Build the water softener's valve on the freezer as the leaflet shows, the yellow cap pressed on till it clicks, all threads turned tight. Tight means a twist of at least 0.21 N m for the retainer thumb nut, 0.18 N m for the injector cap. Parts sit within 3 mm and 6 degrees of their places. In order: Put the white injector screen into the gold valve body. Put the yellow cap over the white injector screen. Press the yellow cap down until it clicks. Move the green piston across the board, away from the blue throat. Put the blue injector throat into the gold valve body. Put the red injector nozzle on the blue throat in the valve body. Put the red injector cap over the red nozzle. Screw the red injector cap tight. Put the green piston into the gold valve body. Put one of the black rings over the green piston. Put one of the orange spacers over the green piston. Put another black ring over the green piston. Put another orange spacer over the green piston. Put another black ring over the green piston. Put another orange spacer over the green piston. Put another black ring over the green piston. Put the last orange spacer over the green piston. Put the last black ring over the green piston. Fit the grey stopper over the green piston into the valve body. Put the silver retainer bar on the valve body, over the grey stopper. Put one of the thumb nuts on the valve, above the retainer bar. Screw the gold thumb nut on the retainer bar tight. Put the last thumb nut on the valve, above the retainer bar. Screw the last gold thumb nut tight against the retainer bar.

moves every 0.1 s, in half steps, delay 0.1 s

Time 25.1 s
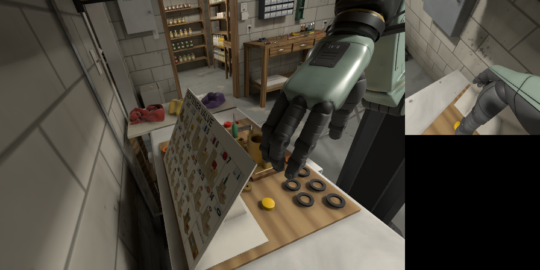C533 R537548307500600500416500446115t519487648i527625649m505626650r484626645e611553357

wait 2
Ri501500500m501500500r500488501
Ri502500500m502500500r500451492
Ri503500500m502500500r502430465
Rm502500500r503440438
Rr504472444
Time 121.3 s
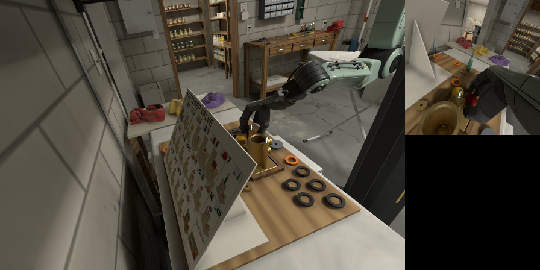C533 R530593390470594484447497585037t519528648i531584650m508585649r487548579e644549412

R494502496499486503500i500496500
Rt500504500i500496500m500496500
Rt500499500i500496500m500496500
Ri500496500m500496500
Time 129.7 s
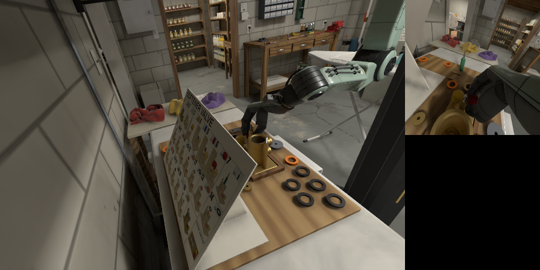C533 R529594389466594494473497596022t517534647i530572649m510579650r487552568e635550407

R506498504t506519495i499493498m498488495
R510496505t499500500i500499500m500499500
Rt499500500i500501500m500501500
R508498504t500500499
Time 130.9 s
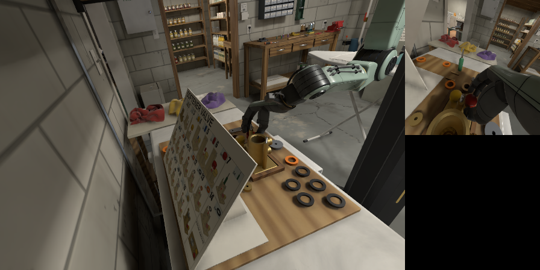C533 R530593389466594494474497597039t518526648i531585649m509585650r487549575e636550408

R500474500i500499500
R500470500
R500472500
R500484500
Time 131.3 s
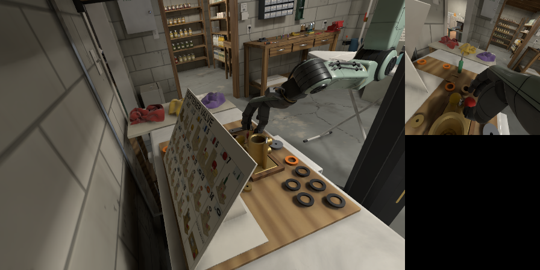C533 R530589389466594494474497596037t519528648i531584650m509584650r487549579e635550408

hold
hold
R500484500
R500464500
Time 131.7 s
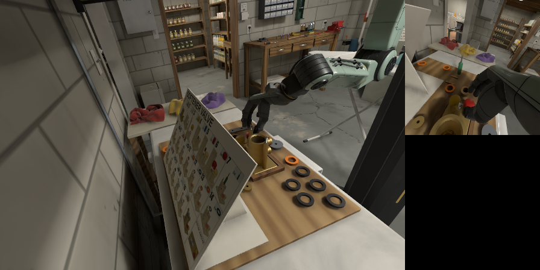C533 R530587389466594494474497596037t519528648i531584650m509584650r487549579e635550407

R499450498
R499444498
R500450500
R500464500
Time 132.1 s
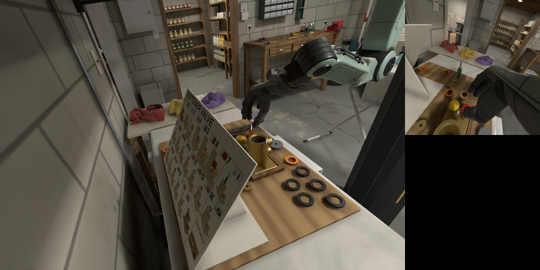C533 R531576389466594494474497596037t519528648i531584650m509584650r487549579e633549406

R500484500
R498496501
hold
R500500500
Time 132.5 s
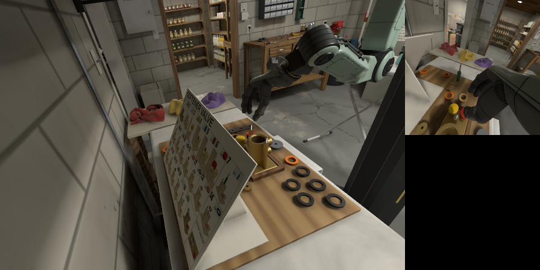C533 R530572389466594494474497596037t519528648i531584650m509584650r487549579e631549405

hold
Rt500496501i499506501m499495497
Rt500484503i497520503m498480484
Rt500471502i495532501m498472464
Rt501466498i492529498m500477454
Rt501475496i493521495m501489463
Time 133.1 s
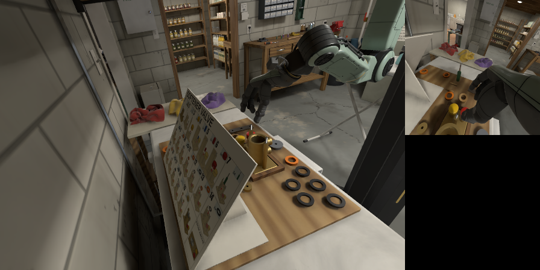C533 R530572389466594494474497596052t519512651i528604653m507564632r487549579e631549405

Ri494510497m501497477
Ri497505498m501498490
Rm500499494
hold
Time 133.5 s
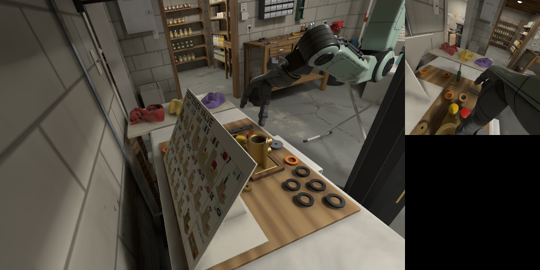C533 R530572389466594494474497596081t520488648i520625648m508553592r487549579e631549405

hold
hold
R497480503t500507501i500491502
R493464509t500511501i500488502
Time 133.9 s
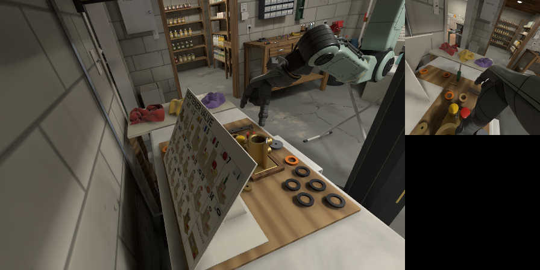C533 R530571389466594494474497596081t520488647i520625648m507552590r487549579e631549405

R484472516501494497500t500513501i500486501
R476488523504486494500t499511500i500489500
R471498531508482493500t499511500i500490500
R464504538507482491500t500511500i500490500
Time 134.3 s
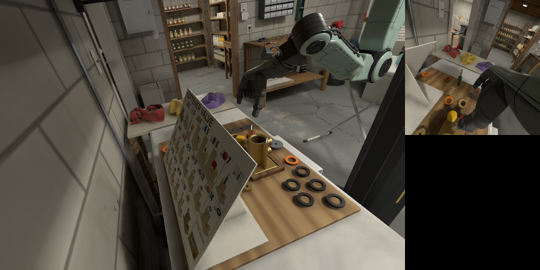C533 R526566393470595494467496594058t520503649i520608650m507552590r487549579e629549404

R461506541506482492500t500511500i500489500
R461506541506480494500t500511500i500489500
R461508541508480493500t500510500i500489500
R461508541508482493500t500510500i500489500
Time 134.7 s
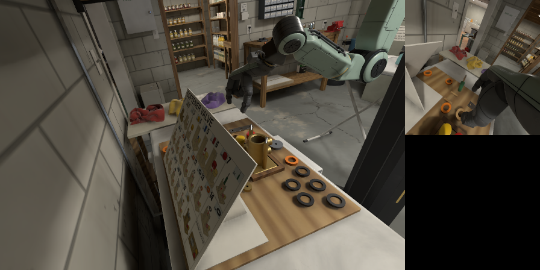C533 R518568403477597495453494588038t519516649i520594650m507552590r487549579e625549405

R461506539508482493500t500509500i500489500
R462506538508480493500t500509500i501488500
R462506538506480494500t500509500i501490500
R461506541506480494500t500510500i500495500
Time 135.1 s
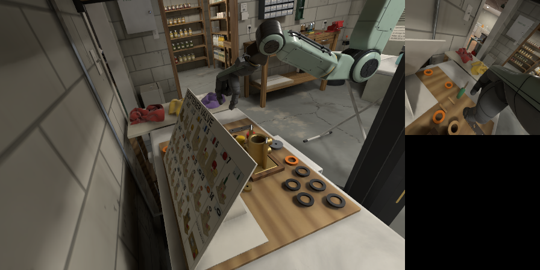C533 R510569412484599497440492579020t519527649i520581650m508552589r487549579e620548406

R461508541508480493500t500502499i500496499
R461506539508482493500t501514496i502483495m500500498r500500498
R462508538508482493500t500501500i500499500m500501500r500499501
R462506538506482494500t500501501m500500501
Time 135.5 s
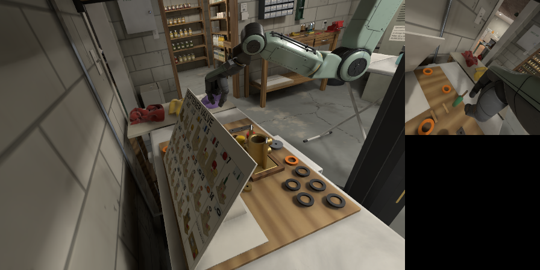C533 R501571421491600501428493569003t520538647i522568648m508552588r487549578e613546407

R469506532504484494500t500497501i499504501m500500501r500500501
R477504525505488496500t501513496i502487496m500500497r500501498
R487502513504494499500t500500501i500502501m501500500r500501500
Rt500504500i500499500m500500499r500500499
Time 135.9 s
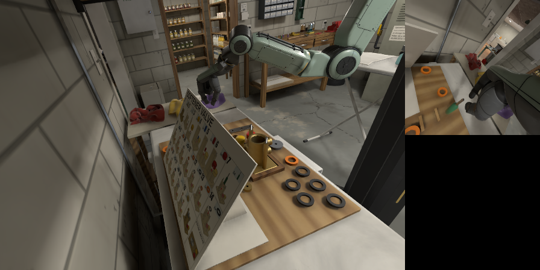C533 R495572427495600504421494560000t520542646i522566647m508553588r487549579e606545409

Rt499493502i498510502m500500502r500499501
Ri499505501
Rr500500501
hold
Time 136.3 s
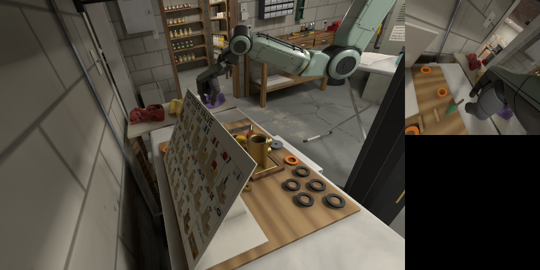C533 R495572427495600504421493560007t519537648i521575650m508553590r487548579e606545409

hold
R492510494
R483522489
R486528490
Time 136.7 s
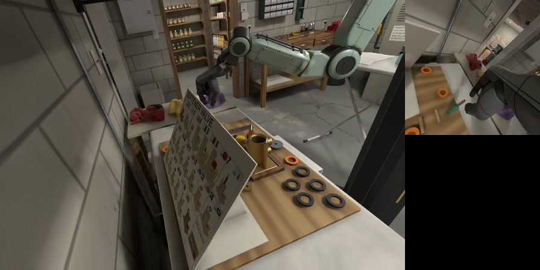C533 R493574426495600504421493560008t519536648i521576650m508553590r487549580e606544409

R492530494500498500500
R497530499
R502526499t500501500i500498500
R502516499t500504500i500495500
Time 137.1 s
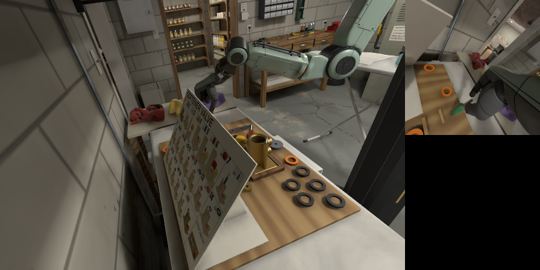C533 R492581425495600504420493560008t519536648i521576650m508553590r487549580e605544409

R500506500i501495500
Rt501504500i501494500
Rt500503500i500495500
R500500500t500503500i500495500
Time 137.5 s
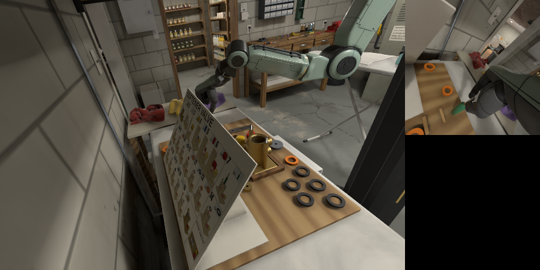C533 R492582425495600504420493560001t520541648i522570650m508553590r487549580e606545409

Rt500503500i501494500
Rt500504500i501495500
Rt500502499i500497498
Rt501506498i501494497m500500497r500500497
